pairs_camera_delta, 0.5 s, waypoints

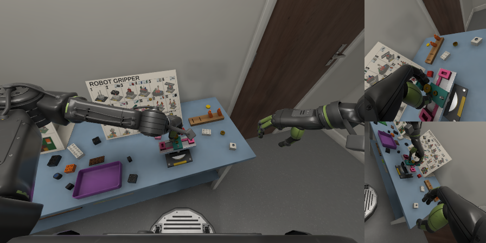R 301 57 434, 0 65 76, -77 -48 42, 48, tips 15 16 124, 24 78 125, 7 78 126, -10 40 66, -21 39 59. L -30 61 556, -1 65 76, -35 71 -62, 30, tips 14 -25 124, 24 -69 125, 6 -69 125, -10 -40 66, -21 -39 59. Base. Head 0 49. Camera 1406, 0 -66 -75

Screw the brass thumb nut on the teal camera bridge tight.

R: position x=+0 y=+0 z=+0 thumb thumb_x=+0 thumb_y=+0 thumb_z=+0 index index_x=+0 index_y=+0 index_z=+0 middle middle_x=+0 middle_y=+0 middle_z=+0 ring ring_x=+0 ring_y=+0 ring_z=+0 little little_x=+1 little_y=+0 little_z=+0 | L: position x=+0 y=+1 z=-1 rotation rx=+0.0 ry=+0.0 rz=+0.1 grip=-9 thumb thumb_x=+1 thumb_y=-5 thumb_z=+0 index index_x=+0 index_y=+5 index_z=+0 middle middle_x=+1 middle_y=+7 middle_z=+0 little little_x=+0 little_y=+0 little_z=+0 | base forward=+0 left=+0 turn_left=+0.0 | head pan=-0.1 tilt=-0.1
